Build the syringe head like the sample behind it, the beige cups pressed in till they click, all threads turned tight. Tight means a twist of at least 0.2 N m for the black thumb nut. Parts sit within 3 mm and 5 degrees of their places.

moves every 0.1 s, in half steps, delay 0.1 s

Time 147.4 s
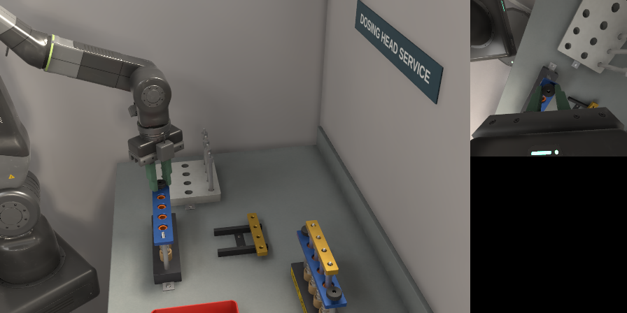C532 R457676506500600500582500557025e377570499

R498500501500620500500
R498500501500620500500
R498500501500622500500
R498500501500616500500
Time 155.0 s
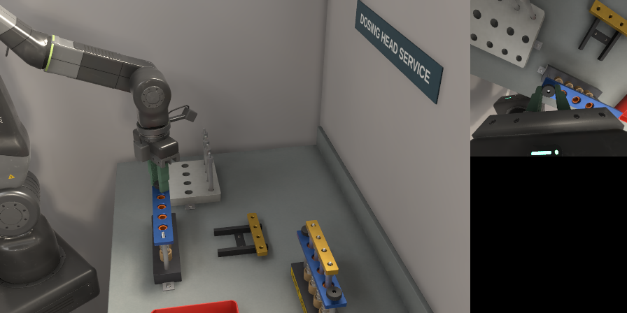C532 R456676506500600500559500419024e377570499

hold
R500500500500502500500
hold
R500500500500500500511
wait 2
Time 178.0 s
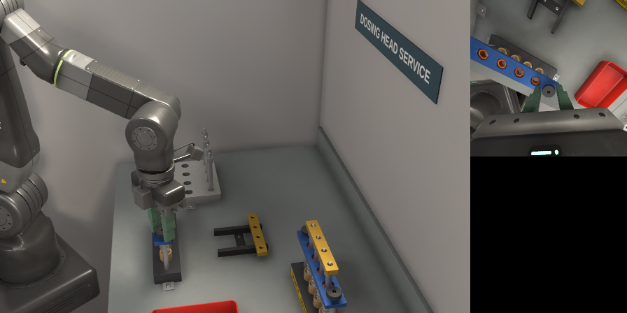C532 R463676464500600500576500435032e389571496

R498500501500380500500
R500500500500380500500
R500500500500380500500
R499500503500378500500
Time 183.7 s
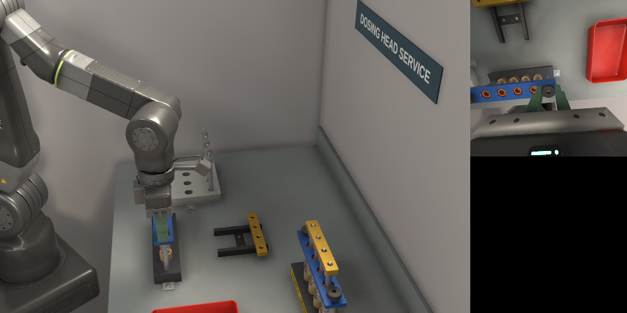C532 R463676464500600500508500400024e390571496

hold
hold
R498500501500500500510
R498500501500500500508
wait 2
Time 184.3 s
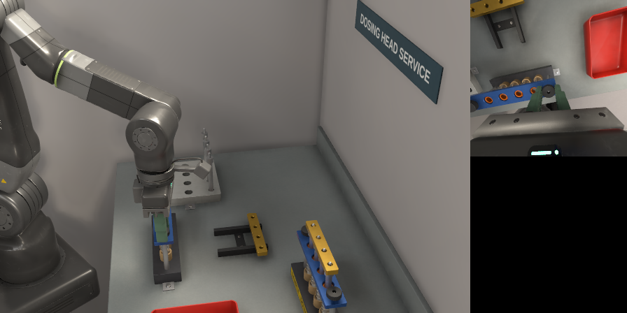C532 R463676464500600500502500400024e389571496

hold
hold
R499498503500494500500
R499498503500470500500
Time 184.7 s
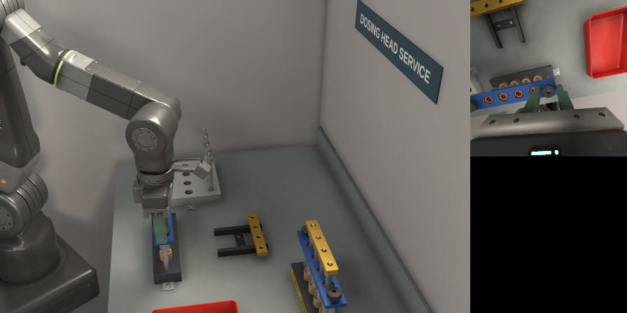C532 R463676464500600500503500400032e390571496

R498500501500440500500
R500500500500410500500
R500500500500390500500
R499498503500382500500
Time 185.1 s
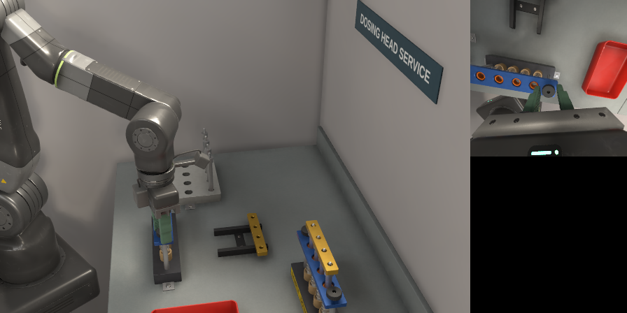C532 R463676464500600500551500414032e390571496

R499498503500380500500
R498500501500380500500
R498500501500380500500
R498500501500380500500
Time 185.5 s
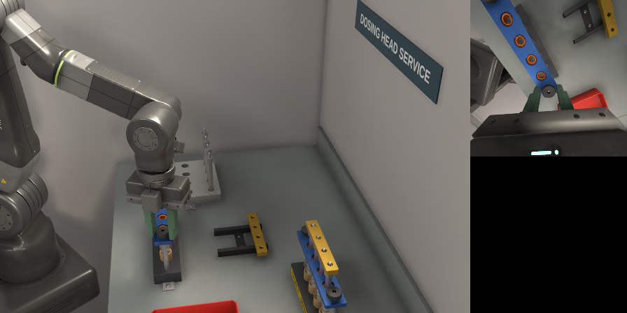C532 R463676464499600500599500485032e390571496

R499498503500380500500
R501498502500380500500
R500500500500380500500
R498500501500378500500
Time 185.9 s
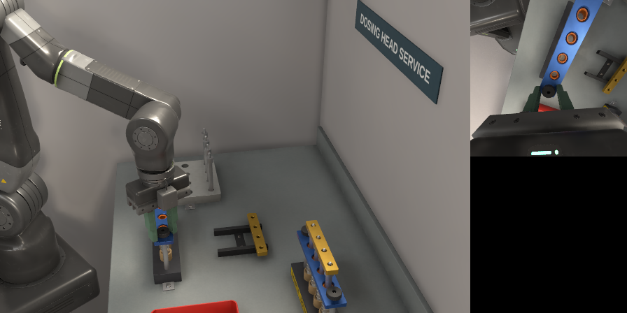C532 R463676464500600500574500568032e389571496

R498500501500378500500
R499498503500380500500
R499500503500380500500
R498500501500380500500
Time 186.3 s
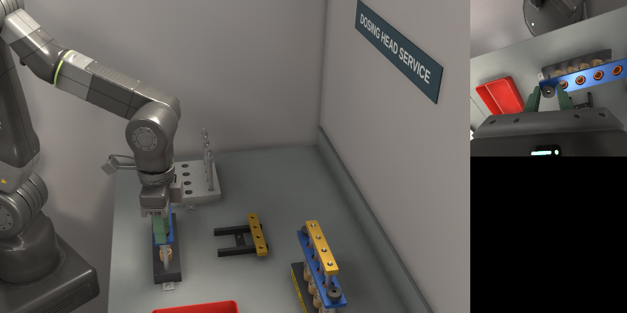C532 R463676464500600500493500600032e389571496

R498500501500380500500
R500498500500380500500
R500498500500380500500
R498500501500380500500
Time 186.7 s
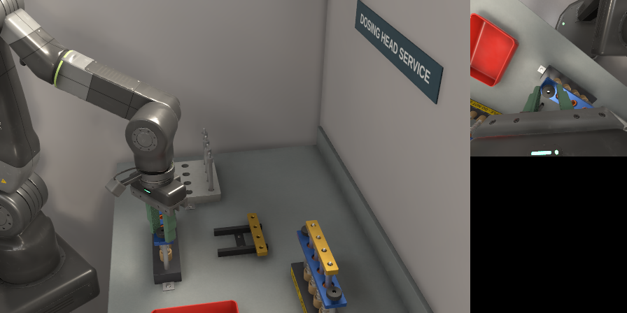C532 R463676464500600500418500558032e389571496

R499500503500380500500
R499498503500378500500
R498498501499378498500
R498498501499380498500
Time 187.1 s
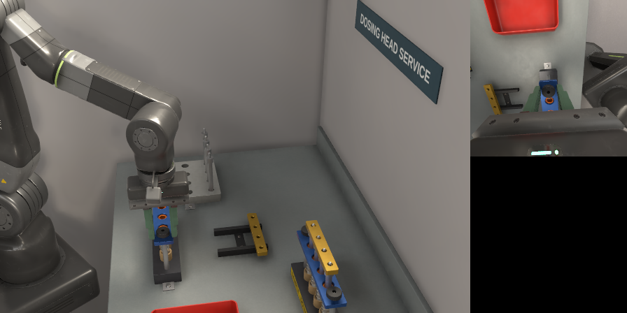C532 R463676464500600500404500472032e390571496

R498500501500386500500
R501500502500404500500
R501500502500430500468
R498498501500462500500
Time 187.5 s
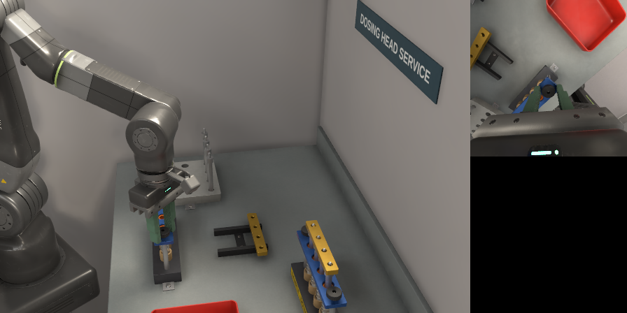C532 R463676464500600500450500413032e390571496

hold
hold
hold
hold
R498500501500506500500
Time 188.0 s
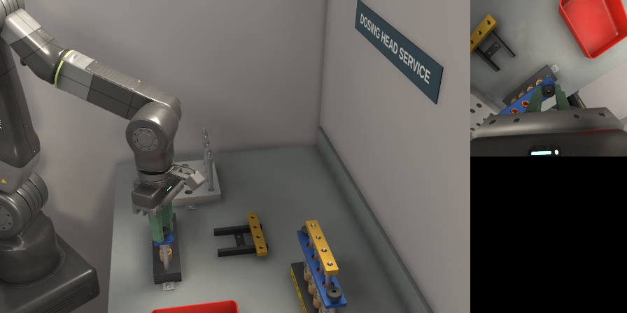C532 R463676464500600500459500409025e390571496

R498500501500530500500
R498500501500558500500
R498500501500588500500
R498500501500610500500
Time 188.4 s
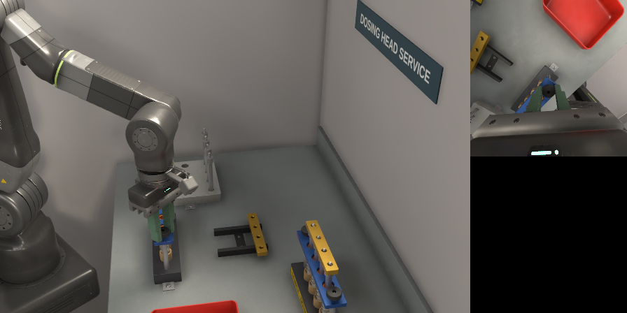C532 R463676464500600500434500425025e390571496

R498500501500620500500
R498500501500620500500
R498500501500620500500
R498500501500620500500
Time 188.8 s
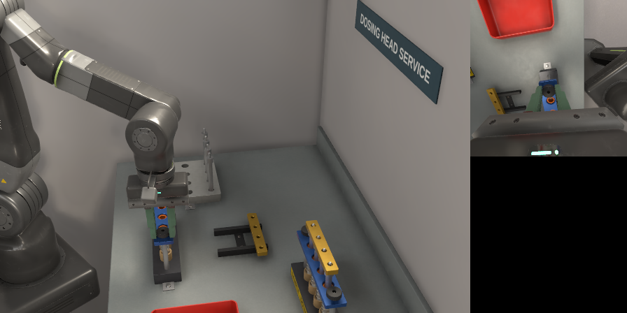C532 R463676464500600500400500502025e389571496

R498500501500620500500
R498500501500620500500
R498500501500622500500
R498500501500622500500
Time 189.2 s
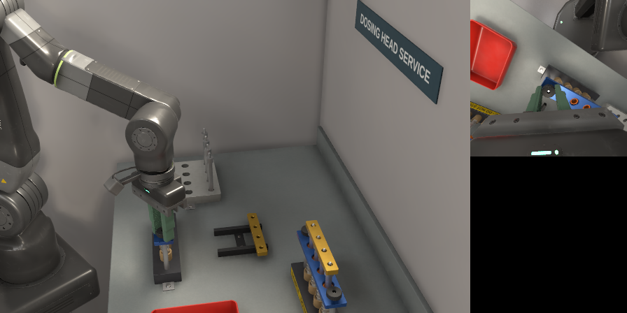C532 R463676464500600500439500579025e389571496

R498500501500620500500
R498500501500620500500
R498500501500620500500
R496500501500620500500
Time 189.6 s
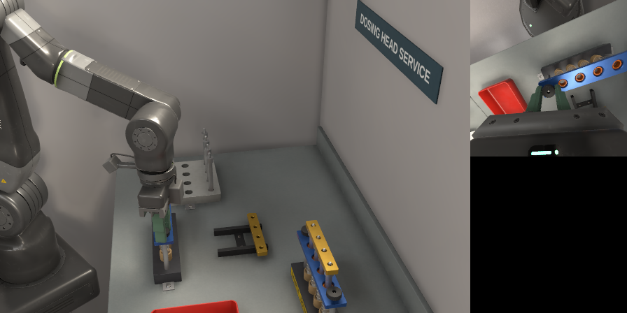C532 R463676464500600500523500597025e389571496

R496500501500620500500
R496500501500622500500
R498500501500622500500
R498500501500620500500
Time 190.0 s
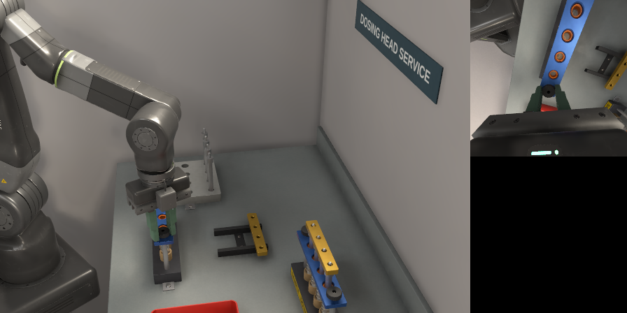C532 R463676464500600499590500543025e389571496

R498500501500620500500
R499500503500620500500
R499500503500620500500
R499500503500622500500
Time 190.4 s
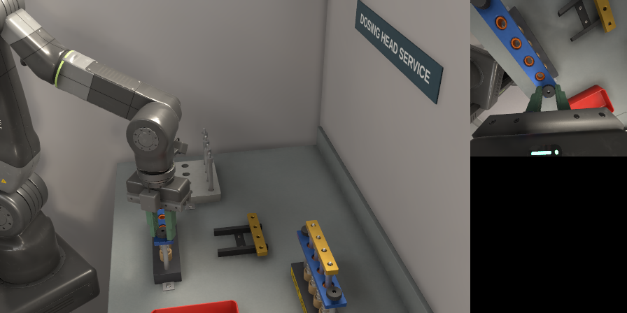C532 R463676464500600500590500457025e390571496

R499500503500622500500
R499500503500616500500
R498500501500596500500
R498500501500570500500
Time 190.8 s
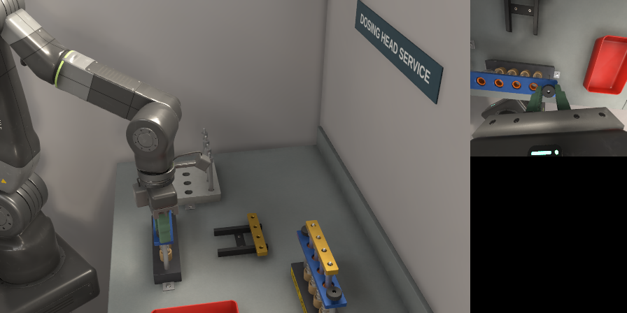C532 R463676464500600500526500403025e390571496

R498500501500538500500
hold
hold
R498500501500500500510
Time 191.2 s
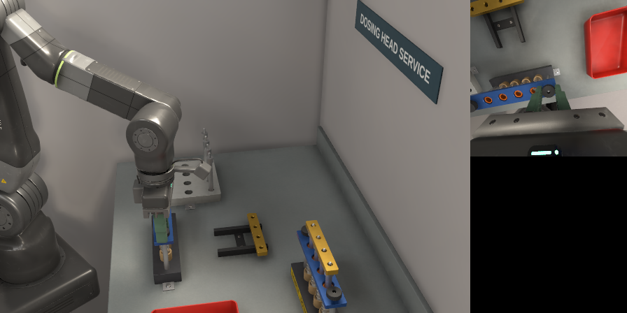C532 R463676464500600500502500400025e390571496

R498500501500500500507
hold
hold
hold
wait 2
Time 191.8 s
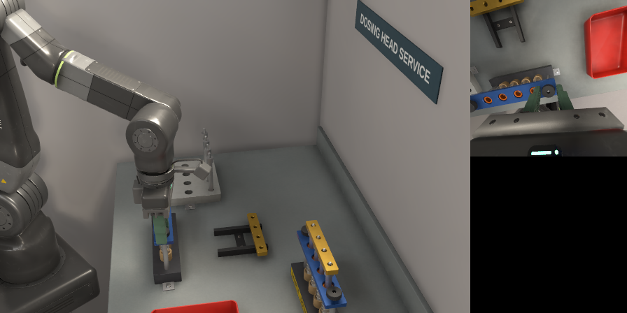C532 R463677464500600500502500400032e390571496

R501498502500482500500
R501498502500456500500
R499500503499426498500
R498500501499400498500
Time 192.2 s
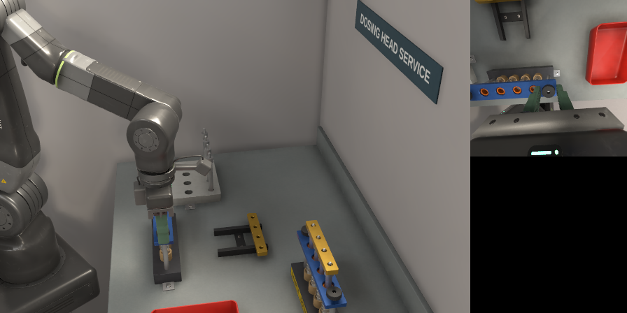C532 R463676464500600500524500403032e390571495

R498498501500384500500
R498500501500380500500
R499500503500380500500
R498498501500380500500
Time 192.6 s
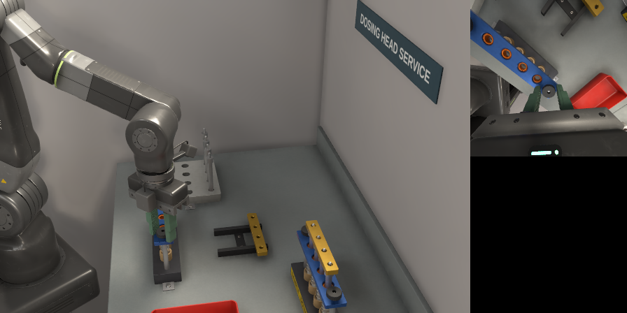C532 R463677464500600500589500454032e390571496

R500498500500378500500
R500500500500380500500
R499500503500380500500
R499500503500380500500
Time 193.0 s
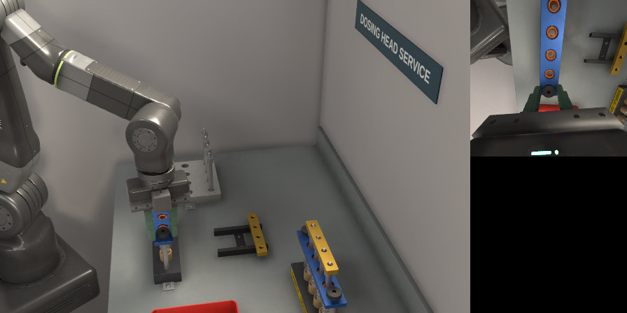C532 R463677464500600500592500540032e390571496

R498500501500380500500
R498500501500380500500
R498498501500378500500
R499498503500378500500
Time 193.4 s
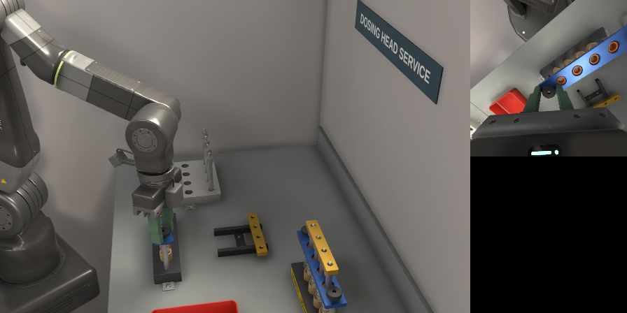C532 R463677464500600500527500596032e390571496

R501498502500380500500
R500500500500380500500
R498500501499380498500
R498500501499380498500
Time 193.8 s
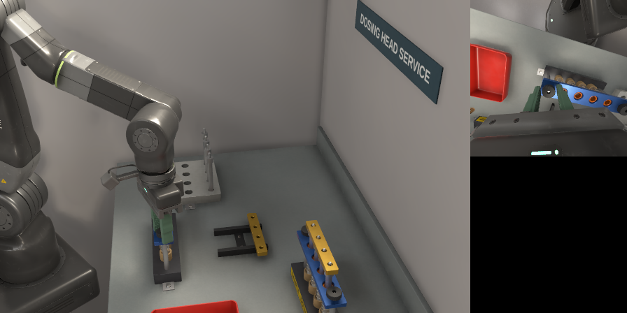C532 R463677464500600500442500581032e390571495

R499498503500380500500
R499500503500380500500
R498500501500380500500
R498498501499380498500
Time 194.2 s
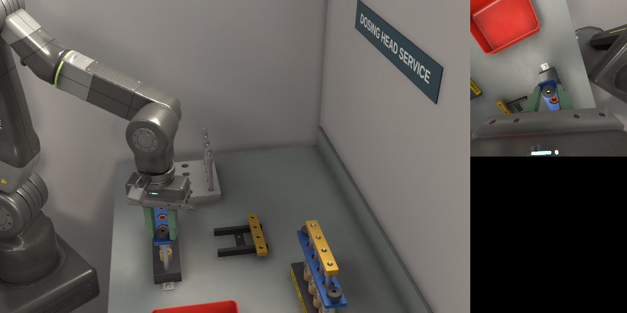C532 R463677464500600500400500506032e390571496

R500498500499378498500
R498500501500378500500
R498500501500394500500
R499498503500416500468
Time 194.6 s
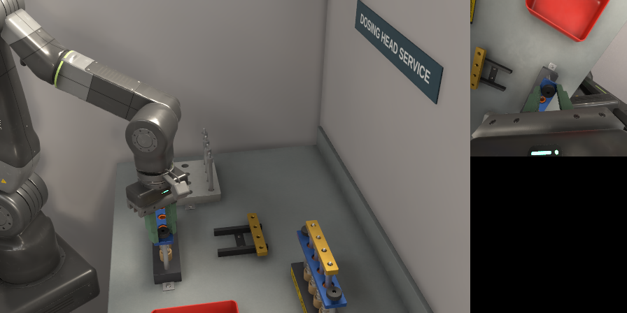C532 R463677464500600500432500426032e390571496

R499498503500446500500
hold
R500500500500496500500
hold
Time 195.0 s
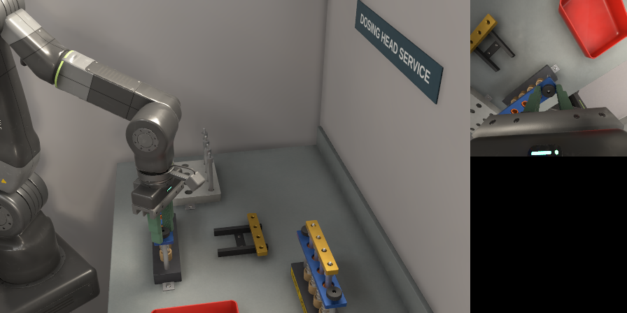C532 R463676464500600500459500409025e390571496

hold
hold
R500500500500516500500
R500500500500544500500
R500500500500576500500
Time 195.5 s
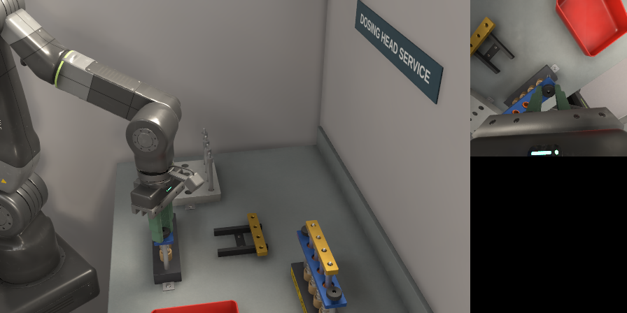C532 R463676464500600500452500413024e390571496

R500500500500602500500
R500500500500616500500
R500500500500620500500
R498500501498622501500
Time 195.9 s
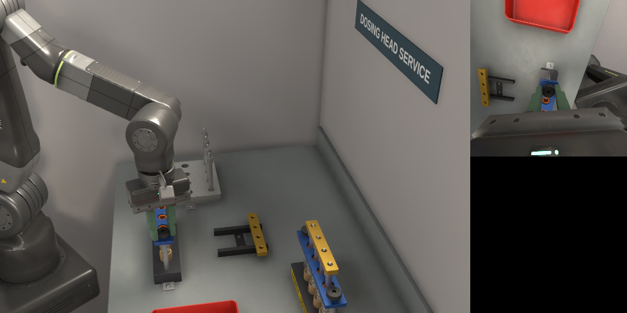C532 R463676464500600501405500469024e390571496

R498500501498622501500
R498500501500622500500
R498500501500622500500
R498500501500624500500
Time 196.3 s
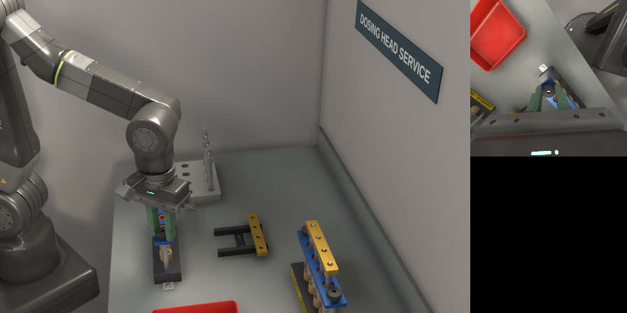C532 R463677464500600500416500554025e390571496

R498498501500624500500
R498498501500624500500
R498498501500622500500
R499500503500622500500
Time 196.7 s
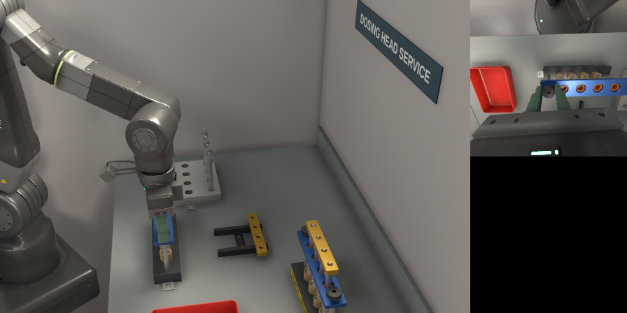C532 R463676464500600500490500599025e390571496

R500500500500622500500
R500500500500624500500
R498500501500622500500
R498498501500622500500
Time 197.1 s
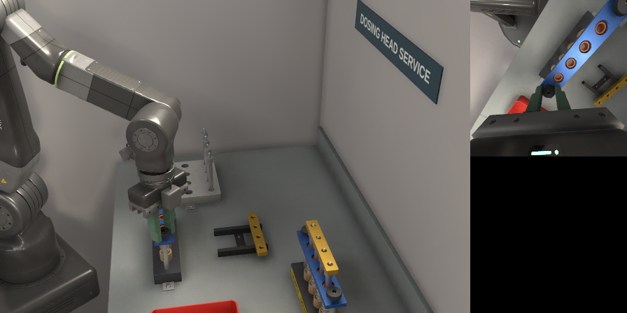C532 R463677464500600500571500571025e390571496

R498498501500624500500
R498500501500624500500
R498500501500622500500
R498500501500622500500
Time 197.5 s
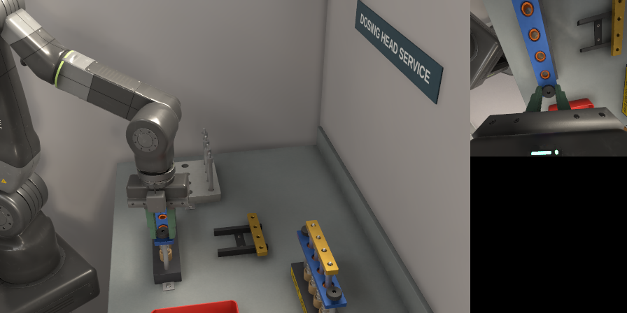C532 R463677464500600500599500490025e390571496

R498498501500624500500
R498498501500624500500
R498498501500622500500
R499500503500608500500
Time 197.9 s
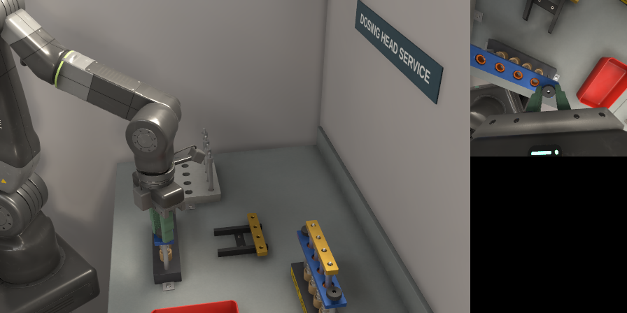C532 R463677464500600500554500416025e390571496

R499500503500588500500
R498500501498556501500
R498500501500526500500
R499500503500508500500
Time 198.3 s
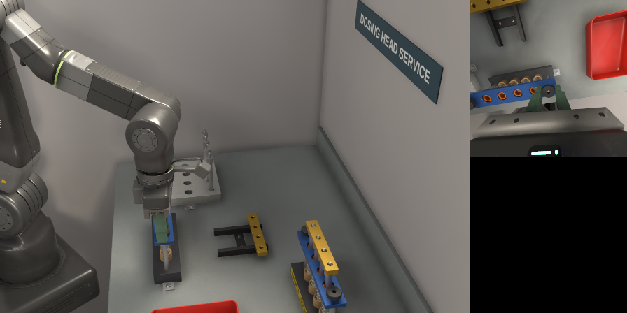C532 R463677464500600500504500400025e390571496

hold
R500498500500500500511
hold
hold
hold
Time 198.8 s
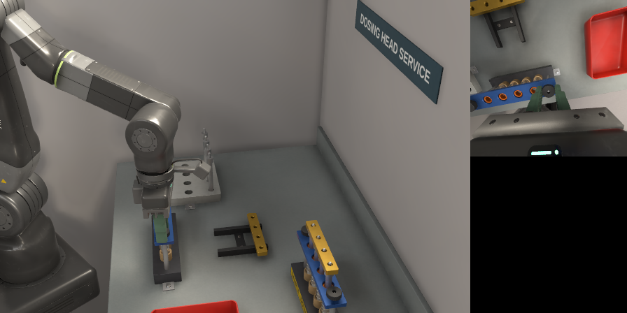C532 R463677464500600500503500400028e390571496

R499500503
R499490503
R499474503
R497460510500482500500
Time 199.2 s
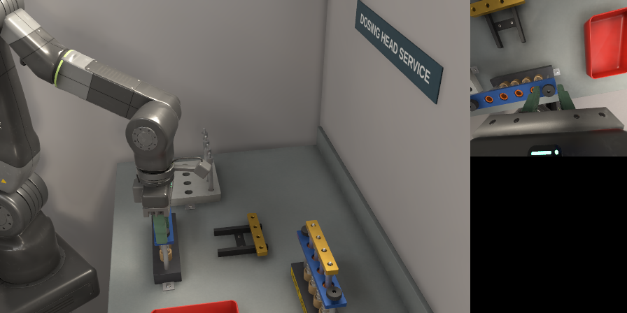C532 R463675464500600500503500400035e389571496

R495454521500450500500
R494458530500422500500
R492470531500402500500
R492482531500394500500
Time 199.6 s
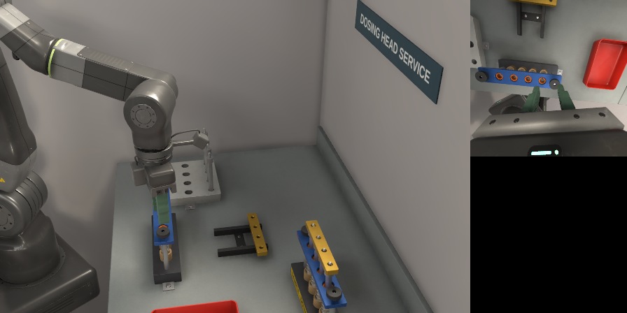C532 R462666469500600500543500410035e383571497

R493486533500390500500
R494488534500390500500
R493490533500390500500
R493494533500390500500
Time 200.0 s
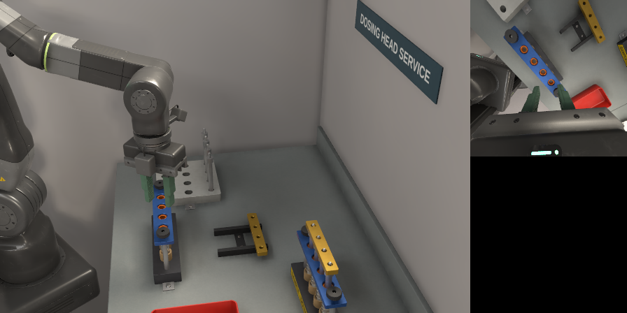C532 R461663475500600500595500470035e379570498

R494494534500390500500
R494496534500392500500
R494496534500392500500
R494498534501390502500
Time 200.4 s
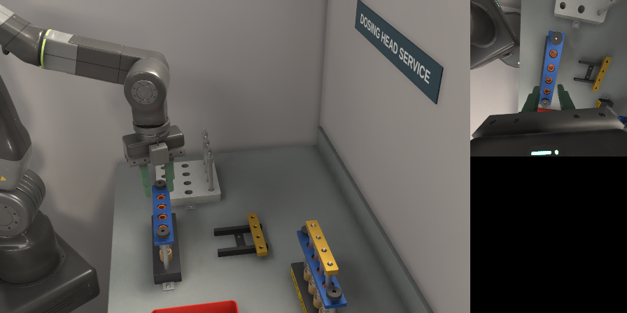C532 R460662482500600499588500548035e375570498

R494500534501390502500
R494502534500390500500
R494502534502390499500
R494502534502390499500
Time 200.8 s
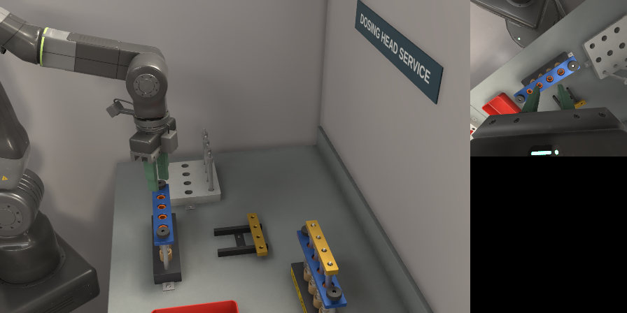C532 R459663490500600499525500597035e373570498

R494502534500392500500
R493504533500392500500
R493506533500390500500
R493510533500390500500
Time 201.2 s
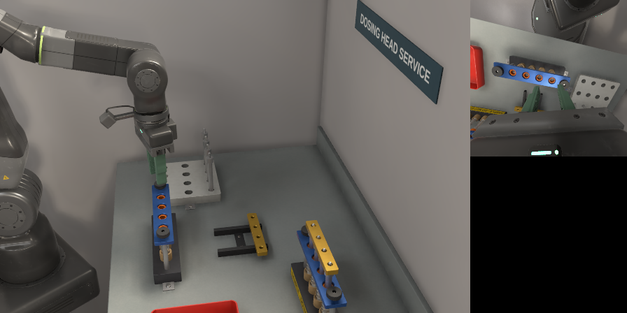C532 R458663497500600500447500585035e372570498

R494512534500390500500
R494518534500398500500
R494528534500412500500
R495532527500440500500
